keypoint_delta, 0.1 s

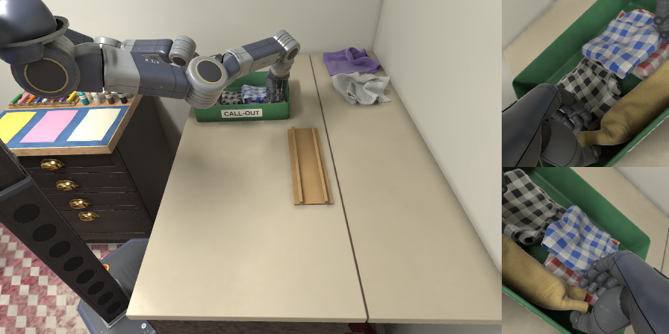R 32 594 935, -7 98 -20, -7 19 98, 33, tips 15 23 124, 21 71 125, 4 71 125, -12 72 122, -27 74 110. L -167 595 945, 7 98 -21, -26 -19 -95, 33, tips 15 -23 124, 21 -71 125, 4 -71 125, -12 -72 122, -27 -73 109. Base. Camera 641, -5 70 72, 100 7 0

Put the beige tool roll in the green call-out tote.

R500497500499502505500500496t500500500i500500500m500500500r500500500l500500500 L501497500498500496500501505t500500500i500500500m500499500r500500500l500500500 B500500500
